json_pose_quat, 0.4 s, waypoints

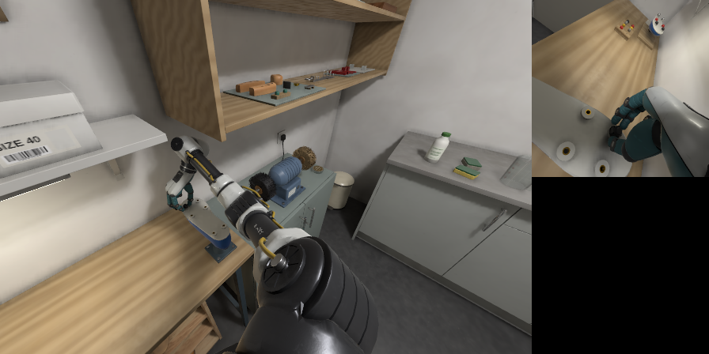R 506 -436 1023, -1 0 -100, 35 94 0, 17, tips 15 31 125, 24 63 125, 6 63 126, -10 40 66, -21 40 59. Base. Camera 29 -86 1535, 31 -74 -60, -92 -39 1
{"arm": {"position": [0.506, -0.436, 1.023], "rotation": [0.004, -0.177, -0.984, -0.001], "gripper": 0.017, "thumb": [0.015, 0.031, 0.125], "index": [0.024, 0.063, 0.125], "middle": [0.006, 0.063, 0.126], "ring": [-0.010, 0.040, 0.066], "little": [-0.021, 0.040, 0.059]}, "base": [0.000, 0.000, 0.000]}

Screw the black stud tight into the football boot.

{"arm": {"position": [0.507, -0.436, 1.024], "rotation": [0.004, -0.253, -0.968, 0.000], "gripper": 0.009, "thumb": [0.015, 0.033, 0.125], "index": [0.024, 0.056, 0.125], "middle": [0.006, 0.057, 0.126]}}
